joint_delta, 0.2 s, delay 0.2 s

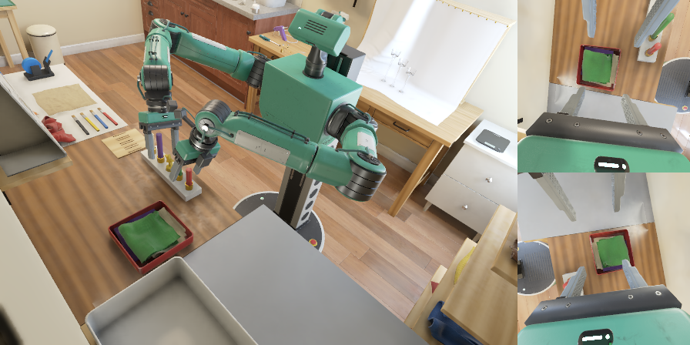R joints 112 31 -98 90 111 -68 -34, 654 -52 1101, 20 38 -90, 98 -1 21, 70. L joints 109 29 -92 89 103 -78 -30, 654 60 1104, 21 -26 -94, -98 -1 -22, 70. Torso joints 574. Base. Camera 1021 609 1727, -58 -46 -67, -71 69 14

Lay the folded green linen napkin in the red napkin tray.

R545511518586510488584500 L536555526601526469555500 T501 B500500500
